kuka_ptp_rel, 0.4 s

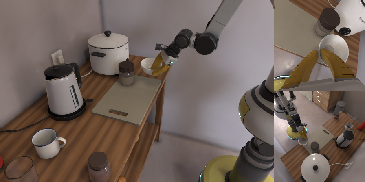R joints 7 38 160 -4 57 137, 612 -80 101, 54 -11 -84, 49 -76 42, 7. Torso joints 130. Camera 371 846 644, 28 -77 -57, -94 -35 1

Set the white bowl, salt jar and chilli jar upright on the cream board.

PTP_REL {A1 -9.64, A2 -1.05, A3 1.68, A4 -1.19, A5 0.59, A6 3.22}
GRIP(1.6)
